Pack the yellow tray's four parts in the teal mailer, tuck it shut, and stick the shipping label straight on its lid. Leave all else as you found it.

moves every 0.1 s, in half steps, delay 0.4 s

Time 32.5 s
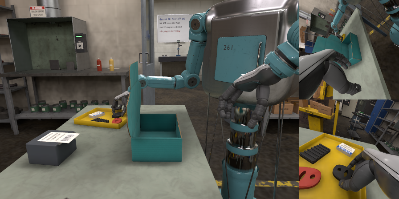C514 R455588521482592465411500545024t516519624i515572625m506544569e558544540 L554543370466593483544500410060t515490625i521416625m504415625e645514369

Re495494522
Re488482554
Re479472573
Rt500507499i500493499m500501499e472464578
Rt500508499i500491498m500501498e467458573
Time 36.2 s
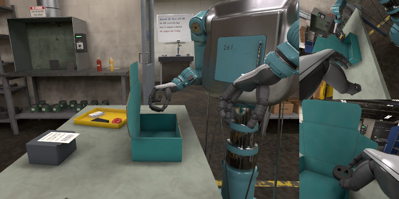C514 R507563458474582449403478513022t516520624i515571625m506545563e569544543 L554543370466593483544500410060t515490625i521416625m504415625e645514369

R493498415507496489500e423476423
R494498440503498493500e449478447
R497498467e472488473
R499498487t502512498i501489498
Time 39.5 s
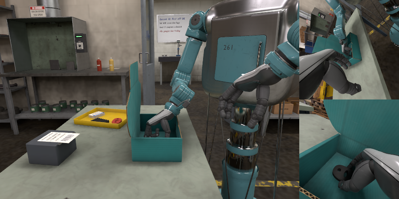C514 R505588424498592461400500506030t516515624i515576626m507544564e540542515 L554543370466593483544500410060t515490625i521416625m504415625e645513369

Rm500500502
hold
hold
hold
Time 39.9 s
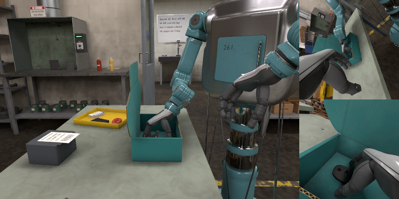C514 R505588424498592461400500506059t515497624i515597626m506544572e540542515 L554543370466593483544500410060t515490625i521416625m504415625e645513369

R500492500
R500466500
R500436500
R499412503
R499404514503494501500e473490505
R500416539507484503500e463486532
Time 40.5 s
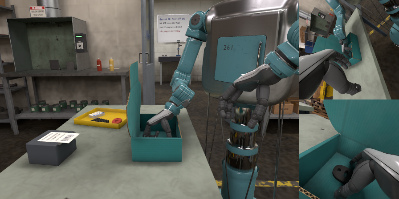C514 R505587424498592461400500506060t515496624i515598626m506544574e540541515 L554543370466593483544500410060t515490625i521416625m504415625e645514369

R502436562510476505500e461484559
R502466578512468504500
R500492586512464500500
R499502587509464492500
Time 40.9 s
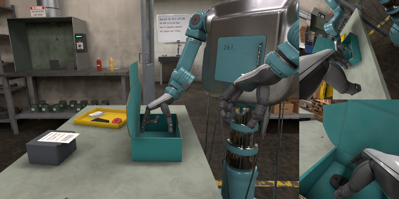C514 R505568427498592462400499502060t515496624i515598626m506544574e535540518 L554543370466593483544500410060t515490625i521416625m504415625e645514369

R499502584506466487500
R499500580503468482500
R500500577502468480500
R499500580500466484500
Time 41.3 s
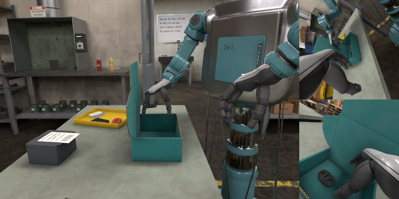C514 R506562444505595470402498479060t515496624i515598626m506544574e528534538 L554543370466593483544500410060t515490625i521416625m504415625e645514369

R500500582499466487500
R500500586498466492500e473370586
R500500586497464499500
R499498584498466508500
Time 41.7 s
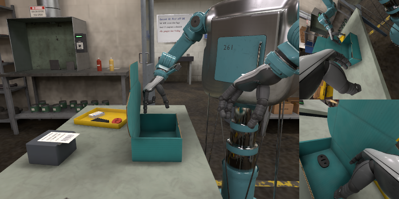C514 R506562459521594475410509458060t515496624i515598626m506544574e523523555 L554543370466593483544500410060t515490625i521416625m504415625e645514369

R498498578499468514500
R498500567500468516500
R494500555502468520500
R484500547503472524500
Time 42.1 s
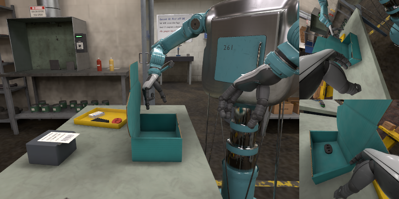C514 R507562480532593481426512434060t515496624i515598626m506544574e516487576 L554543370466593483544500410060t515490625i521416625m504415625e645514369

R474504539504476526500
R466506530506478529500
R459508520507478531500
R452508513507478531500
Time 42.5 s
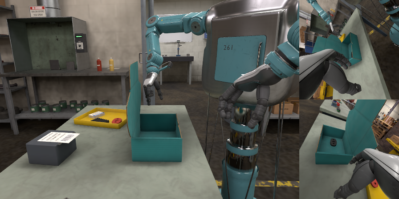C514 R505562494521597488443503418060t515496624i515598626m506544574e511464573 L554543369466593483544500410060t515490625i521416625m504415625e645514369

R447510509509480530500
R441510507509480530500
R438512505509480530500
R433514501510480529500
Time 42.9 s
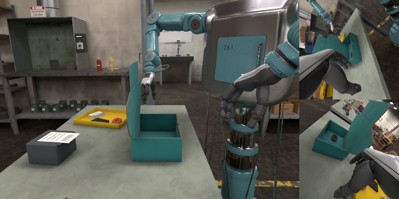C514 R497563500501600494458495409060t515496624i515598626m506544574e512464574 L554543370466593483544500410060t515490625i521416625m504415625e645514369

R435514497511480526500
R455512495508486516500
R471508494503492510500
R477506493502494508500
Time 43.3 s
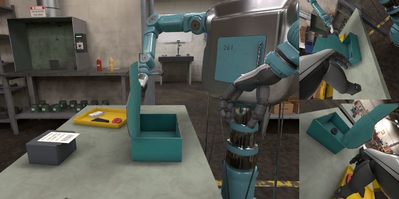C514 R485565502482598499472493404060t515496624i515598626m506544574e511467574 L554543370466593483544500410060t515490625i521416625m504415625e645514369

R479506489503494505500
R481508488503494505500
R481508488501494506500
R481508492501496506500e485500479
